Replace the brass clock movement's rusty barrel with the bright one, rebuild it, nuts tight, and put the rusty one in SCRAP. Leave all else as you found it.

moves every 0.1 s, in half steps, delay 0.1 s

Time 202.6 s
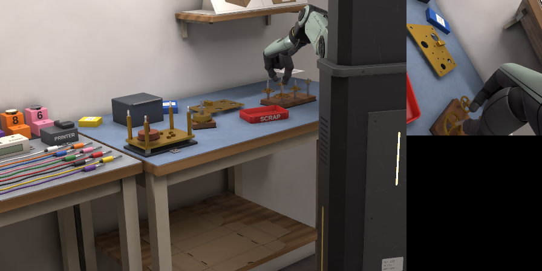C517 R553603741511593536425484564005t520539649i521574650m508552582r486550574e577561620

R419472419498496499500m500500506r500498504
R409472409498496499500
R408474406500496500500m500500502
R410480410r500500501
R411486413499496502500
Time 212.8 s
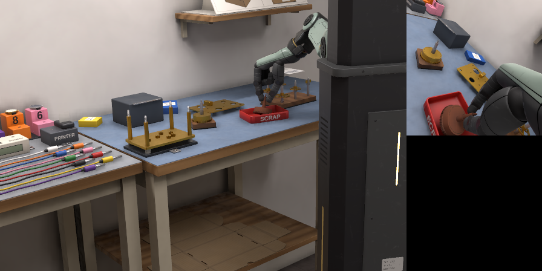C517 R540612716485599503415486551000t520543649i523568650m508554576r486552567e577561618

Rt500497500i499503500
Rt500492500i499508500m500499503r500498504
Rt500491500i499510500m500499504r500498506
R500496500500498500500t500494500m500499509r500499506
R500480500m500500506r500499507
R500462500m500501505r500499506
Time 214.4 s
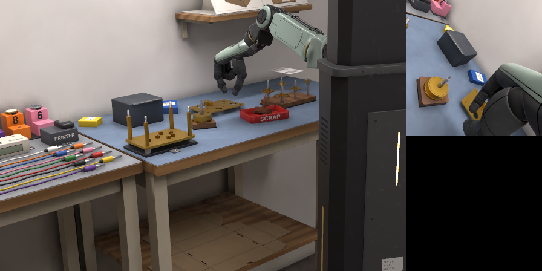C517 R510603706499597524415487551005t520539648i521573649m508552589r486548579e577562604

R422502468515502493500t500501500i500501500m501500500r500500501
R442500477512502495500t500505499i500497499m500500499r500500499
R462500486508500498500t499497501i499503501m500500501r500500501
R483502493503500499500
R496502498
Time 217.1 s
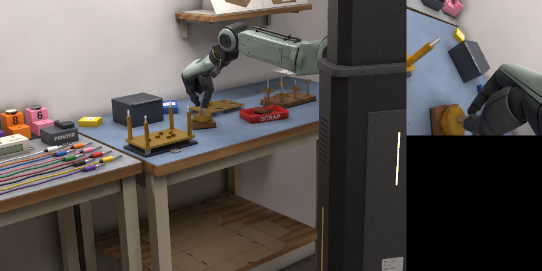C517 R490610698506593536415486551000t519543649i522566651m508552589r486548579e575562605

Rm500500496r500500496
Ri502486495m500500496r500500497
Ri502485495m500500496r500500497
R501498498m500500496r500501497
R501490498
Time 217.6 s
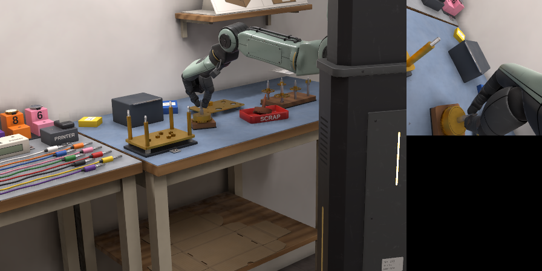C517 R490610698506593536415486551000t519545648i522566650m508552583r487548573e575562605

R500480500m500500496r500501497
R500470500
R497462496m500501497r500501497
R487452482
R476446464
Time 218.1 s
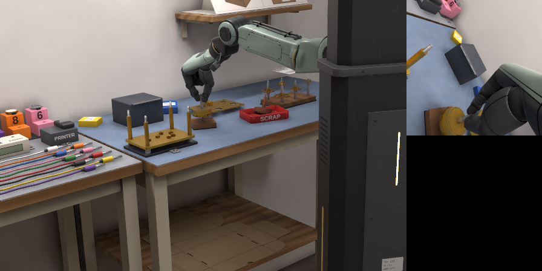C517 R490604698506593536415486551000t519544648i523565650m508552577r486550569e575562605

R466438445m500501499r500501499
R457432433
R452432426
R447440421
R443456416
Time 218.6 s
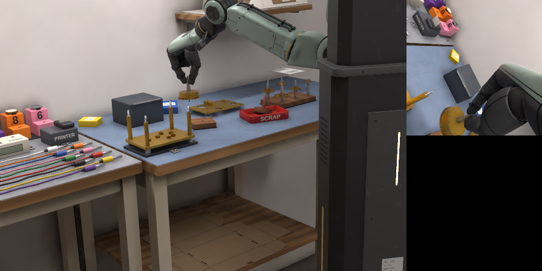C517 R480587682506593536415486551000t519544648i523565650m508554576r486551567e574562605

R439472412
R438490409
R438502409
R443508412t503515495
R450506420
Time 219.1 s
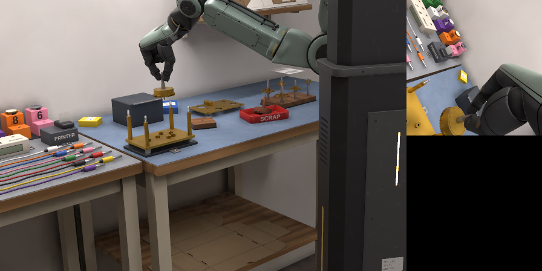C517 R464582658507593536415486551000t519544648i523565650m508554576r486551567e566562606

R467506439
R481502460
R492500482
hold
hold
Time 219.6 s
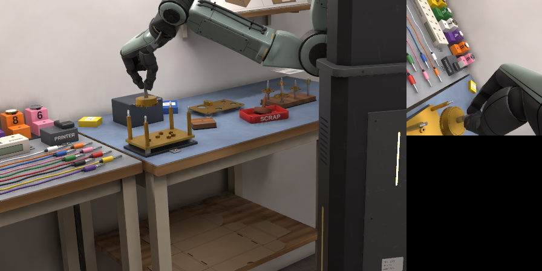C517 R455583644507593536415486551000t520544648i523565650m508554576r486551567e561561604

hold
hold
R501518498502500505500
R503540499504500509500
R503552499
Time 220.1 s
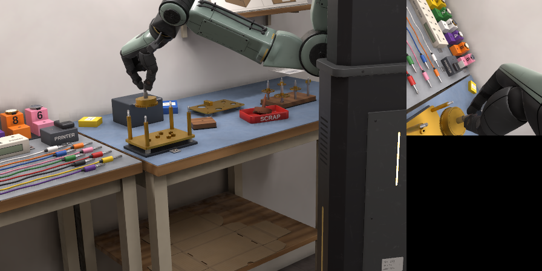C517 R455585644505593536416485551000t520544648i523565650m508554576r486551567e562561604

R501554498
R501550498
R500544500
R500532500
R502522501
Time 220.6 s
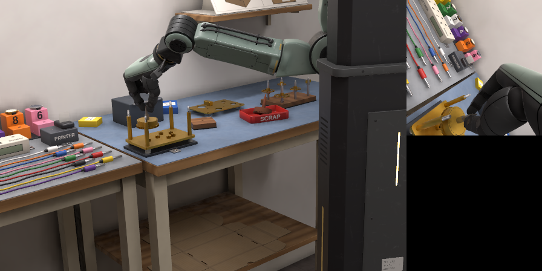C517 R455599644503593538416482551000t520544648i523565650m508554576r486551567e567562604

hold
R501502498t504515495
hold
R500498500
R500498500
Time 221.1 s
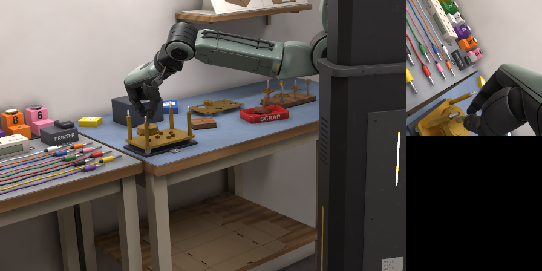C517 R455602644503593538416482551000t520544648i523565650m508554576r486551567e567562604

R499502502
R501508503
R501510503
R500508500
hold
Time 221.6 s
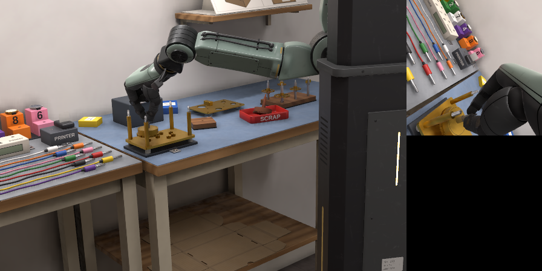C517 R455604644503593537416482551000t521544648i523565650m508554576r486551567e567562604

hold
hold
R500502500
R500506500
R500506500
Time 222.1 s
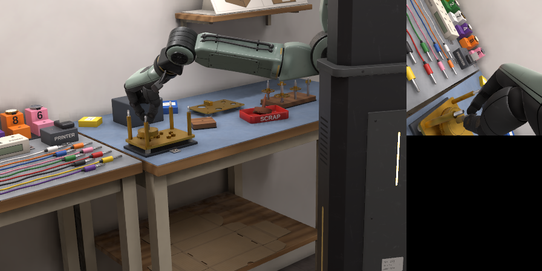C517 R455605644503593537416482551000t521544648i523565650m508554576r486551567e567562604

R502506501t502512497i501489496
Rt501504499i500496499
Rt500500499i500501500
Rt500499500
Ri500501500
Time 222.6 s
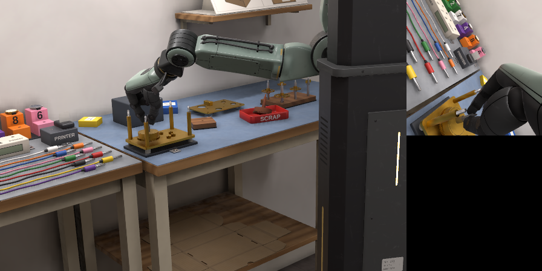C517 R455606644503593537416482551000t520543648i523567651m508554576r486551567e567562604

Rt501499500
Rt501498500i500503500
Rt500494499i499508499m500499503r500499503
R500498500t499495500i499507500m500500505r500497507
R500480500t499498500i499504500m500497507r500497508
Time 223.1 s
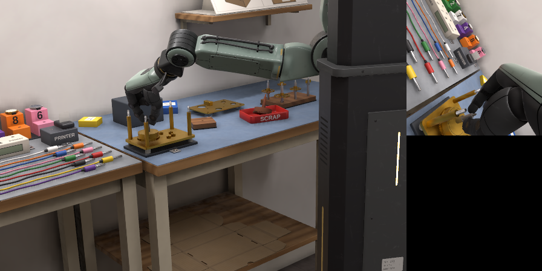C517 R455606644503593538416482551005t520538648i522572650m508553578r486550569e567562604

R504460502i499501500m500499508r500499507
R517454514m500501505r500500505
R537460532m500502504
R561464556m500500503r500500502
R580468575500502500500m500500502
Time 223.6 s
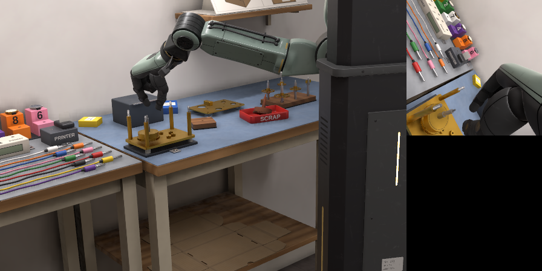C517 R461596649503593537416482551007t520538648i521575650m508553587r486548579e570562604

R590480586500504500500m500500502
R592494589501504498500
R587502587501504498500
R582506584501506498500
R578510582
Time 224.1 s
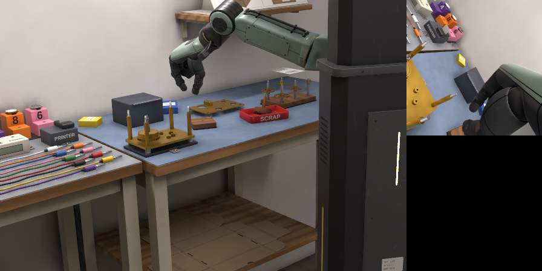C517 R485593673504593536417483554007t520538648i521575650m508553589r486548579e584562600

R577510581501504498500
R578512582502506496500
R578512582502506496500
R578512582501506498500
R577512583501506498500
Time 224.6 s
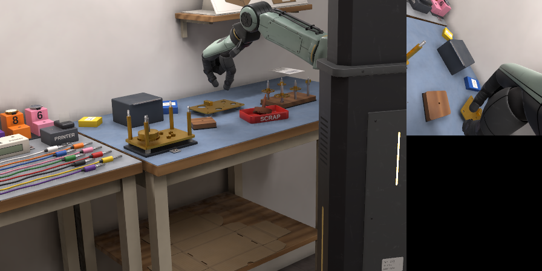C517 R507596695507593536419484557007t520538648i521575650m508553589r486548579e584562595

R579514584501506498500
R583514589501506498500
R588516594499506497500
R593516597500506496500
R593516597
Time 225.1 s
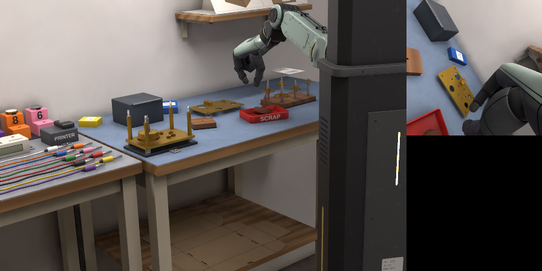C517 R531600720509593535422485561007t520538648i521575650m508553589r486548579e578562602

R590514595499504497500
R581512585499506497500
R565508568
R546504546
R527502526
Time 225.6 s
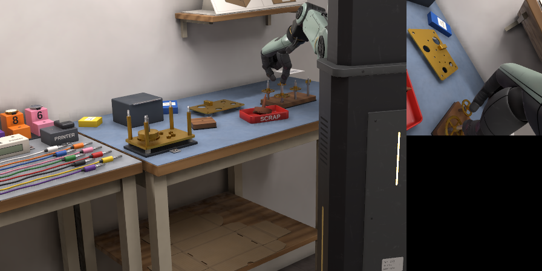C517 R553603742511593534424486564007t520538648i521575650m508553589r486548579e576561620

hold
hold
hold
R500500500
R500506500
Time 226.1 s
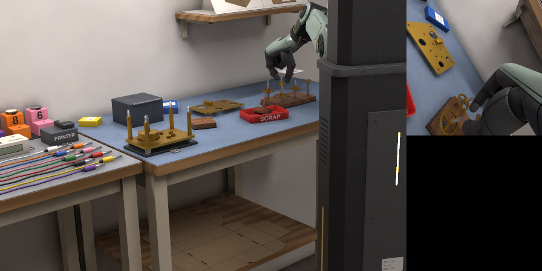C517 R555603744512593535424486564007t520538648i521575650m508553589r486548579e577560623

R500522500
R498530499
R498530499
R498522499
R501512498
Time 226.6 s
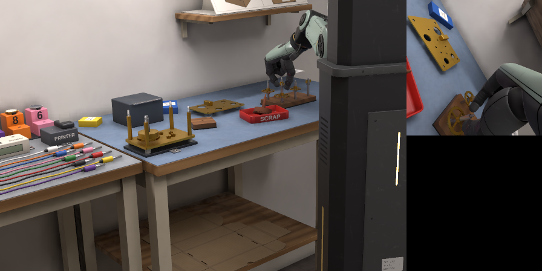C517 R555609744512593534424486564007t520538648i521575650m508553589r486548579e577560623

hold
R500500500
hold
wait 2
Rt500502500i500497500
Rt500504500i501496500
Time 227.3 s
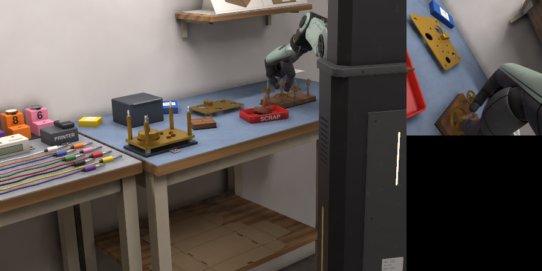C517 R555610744512593535424486564007t520538648i521574650m508553589r486548579e577560623

Ri501495500
R499500502t499504500i500495500
Rt500504500i500496500
Rt500504500i500495500
Rt500499500
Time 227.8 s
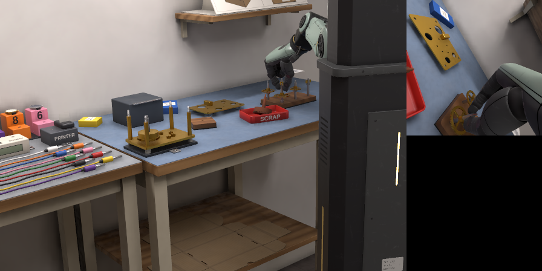C517 R555610745512593535424486564000t519543649i522568650m508553589r486548579e577560623

Rt500504499i501495498m500500499
Rt501511497i502490496m500500496r500500497
Rt502516494i502487494r500500496
Rt502515495m500500496
Rt502515495i502486495m500500496r500500497
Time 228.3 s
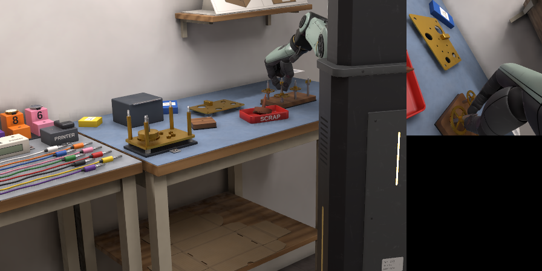C517 R555610745512593535424486564000t519544648i522566650m508553586r486548576e577560623

Rm500500496r500500497
R500494500m500500496r500500497
R500486500m500500496r500501497
R500476500
R499468497m500500497r500501497
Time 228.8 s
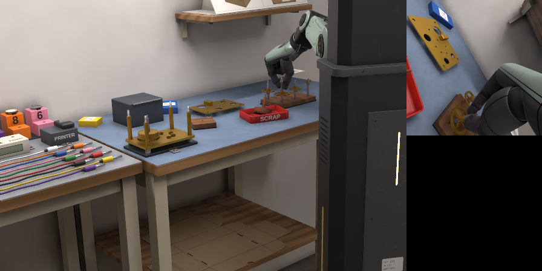C517 R555608745512593535424486564000t519545648i522566650m508553579r486549572e577560623

R490468490
R470472472m500501498r500501497
R449474452
R431476435
R421476427m500500499r500501499
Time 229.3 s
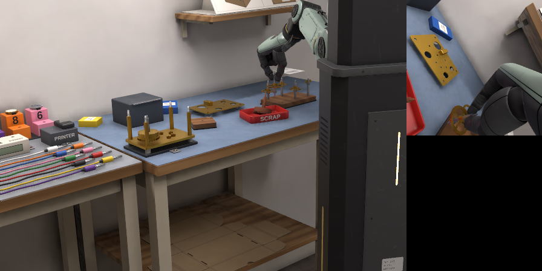C517 R547600737512593535424486564000t519545648i522566650m508554576r486550568e576561618

R420476426
R421474427
R421474427
R421472427
R422470425
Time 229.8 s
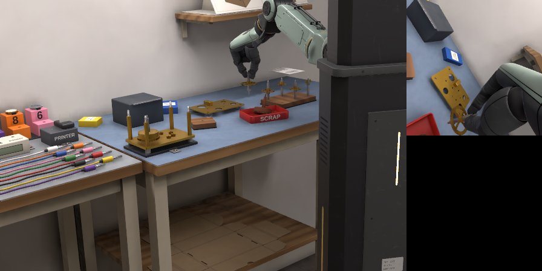C517 R525593716512593535424486564000t519545648i522566650m508554576r486551567e577562605

R422468425
R422470425
R422472425
R422478425
R421484423
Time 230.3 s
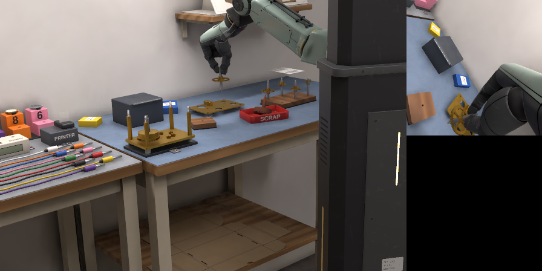C517 R503585695512593535424486564000t519545648i522566650m508554576r486551567e579562601

R422488421
R422492421
R422496421
R423498419
R423500419
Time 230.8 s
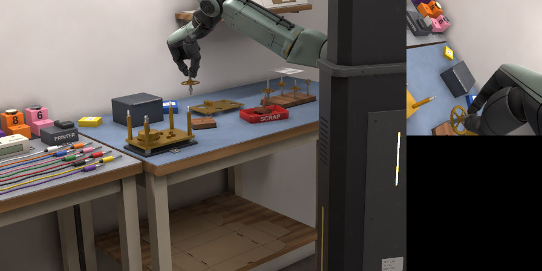C517 R481582673512593535424486564000t519545648i522566650m508554576r486551567e575562604

R425502420
R431502426
R442502439
R460502457
R478502474
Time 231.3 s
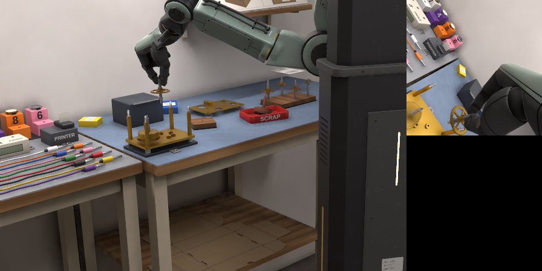C517 R463583654512593535424486564000t519545648i522566650m508554576r486551567e563561605

hold
Rt503515495
hold
hold
R498520499502500501500
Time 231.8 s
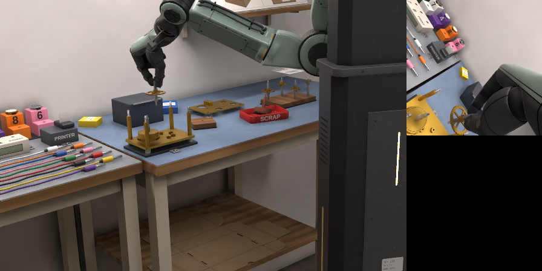C517 R461583651512593535424486564000t519545648i522566650m508554576r486551567e561561605

R499542497
R501554498
R502556501
R500552500
R500542500
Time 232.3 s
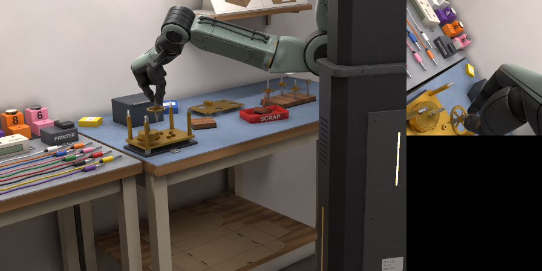C517 R461596651512593535424485564000t519545648i522566650m508554576r486551567e564561605

R499532497
R497524496
R499512497
hold
hold
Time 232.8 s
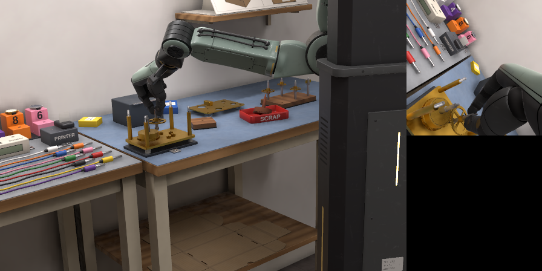C517 R461602651512593535424485564000t519545648i522566650m508554576r486551567e565562605

hold
R499504502
R501510503
R501510503
R502510501
hold
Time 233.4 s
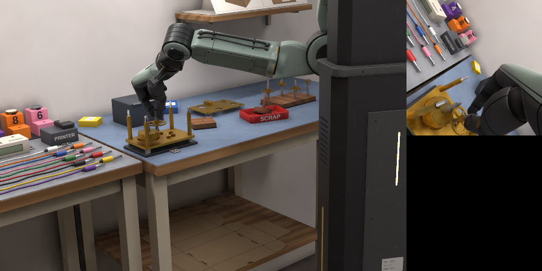C517 R461604651512593535424485564000t519545648i522566650m508554576r486551567e565562605

R501502498502500501500
hold
hold
R499502502
R499506502
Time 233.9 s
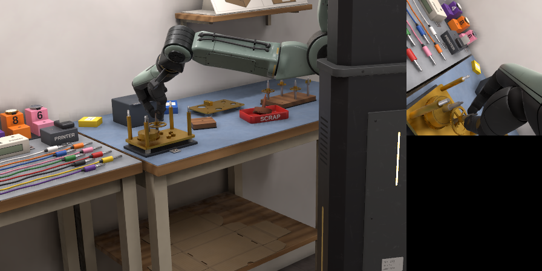C517 R461605651511593536424484563000t519545648i522566650m508554576r486551567e565562604

R500506500
R500506500t503511497i502490497
Rt501504499i501496499
Rt500499500i500500499
Ri500500499
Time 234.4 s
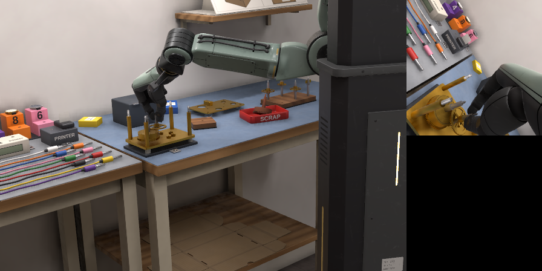C517 R461606651511593536424484563000t520544648i522566650m508554576r486551567e565562604

Rt500499500i500501500
Ri500501500
Rt500497500i499503500
Rt500494500i499507500m500499503r500499504
R501496498t500495500i499506500m500499505r500499506
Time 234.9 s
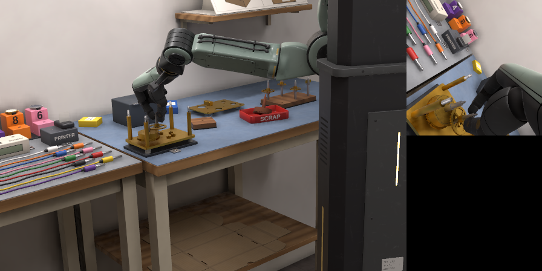C517 R461606651511593536424484563002t519541648i522569650m508554576r486551567e565562604

R500480500t500498500m500499509r500499507
R503462504m500499508r500499507
R513456514t500501500m499501505r500499506
R530460532m499500503r500499504
R551462557m500500503r500499502
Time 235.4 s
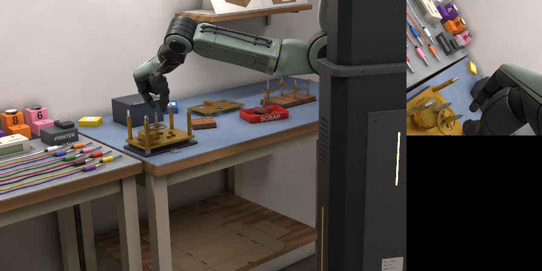C517 R463599653511593536424484563007t519538648i521574650m508553586r487549578e566562605

R568466576500498500500m500500503
R576480587500496500500
R577492592500496500500
R572502590501496498500
R568506588501496498500
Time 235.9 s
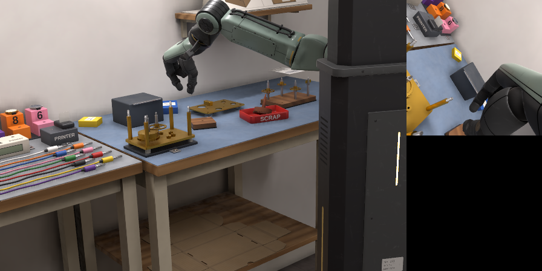C517 R482593676510593535422485561006t519538648i521574650m508553589r487548579e577562603

R568508588500496500500
R568508588502494501500
R569510586503494499500
R569512586501496498500
R567512589501494498500
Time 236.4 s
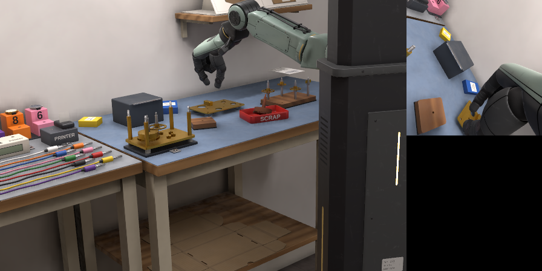C517 R501595700508593536419485557006t519538648i521574650m508553589r487548579e579562602

R570514593501494498500
R575516596501494498500
R578514600501494498500
R578514602500494500500
R580514603500494500500
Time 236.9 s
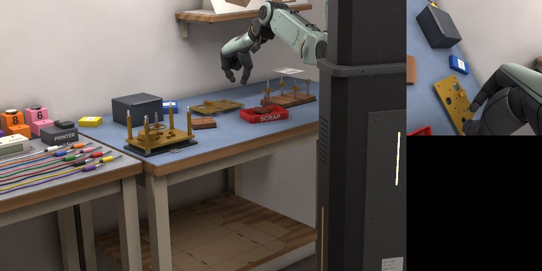C517 R521599726506593536416486552006t519538648i521574650m508553589r487548579e574562612

R582514604501494498500
R575514596501494498500
R568512585501496498500
R553506566
R536502543
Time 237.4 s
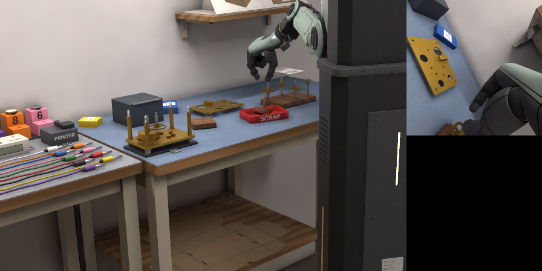C517 R542603753504593536413486547006t519538648i521574650m508553589r487548579e575557635

R518502521
R505500507
hold
hold
R499504497500498500500
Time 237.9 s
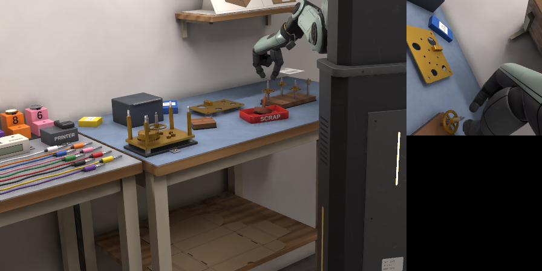C517 R545603757505593536413486547006t519538648i521574650m508553589r487548579e576555640

R499516497
R499528497500500500500
R498530499
R500526500
R500516500
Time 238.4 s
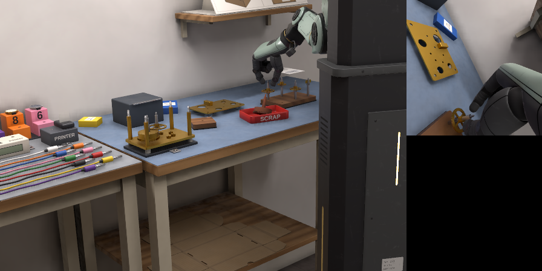C517 R545609757504593536413486547006t519538648i521574650m508553589r487548579e576555640

hold
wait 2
R500498500
R502498501t500501500i500499500
R502498501t500504500i500496500
Rt500504500
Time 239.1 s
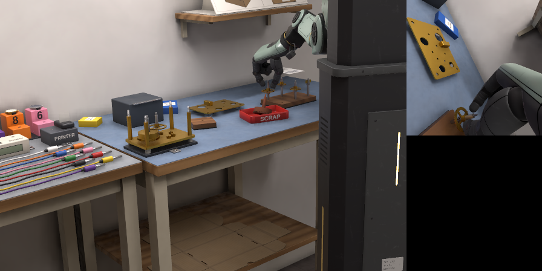C517 R545610757505593536413486547006t519538648i521574650m508553589r487548579e576555640

Rt500504500i500496500
Rt500504500i500496500
Rt500504500i500496500
Rt500504500i501495500
Rt500502499i500497499
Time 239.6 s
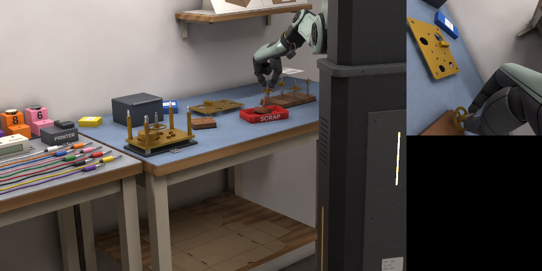C517 R545610757505593536413486547000t519544649i522569650m508553589r487548579e576555640

Rt501508497i501492497m500500498r500500498
Rt502514495i502487495m500500496r500500496
Rt502515495i503487495
Ri503486495m500500496r500500497
Ri502486495m500500496r500500497
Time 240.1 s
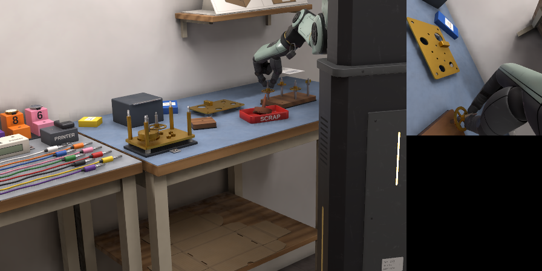C517 R545610757505593536413486547000t519545648i522567650m508553586r487548576e576555640

R500498500m500500496r500500497
R500490500m500500496r500501497
R500480500m500500496r500501497
R499470497
R495462493m500500497r500501497
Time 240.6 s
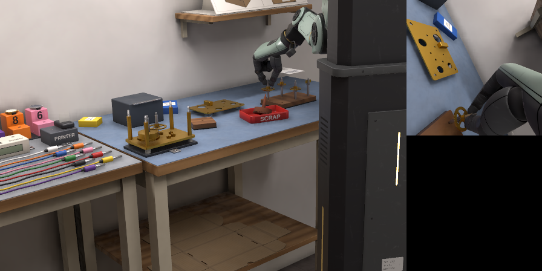C517 R545608757505593536413486547000t519545648i522566650m508553579r487549571e576555640

R474466472
R453472449m500501498r500501498
R435474430
R426472418
R424472415
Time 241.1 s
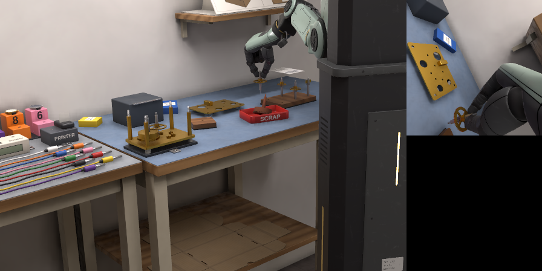C517 R536599747505593536413486547000t519545648i522566650m508554576r486551568e574558631

R424472415
R424470417
R425468416
R425466416
R425468416
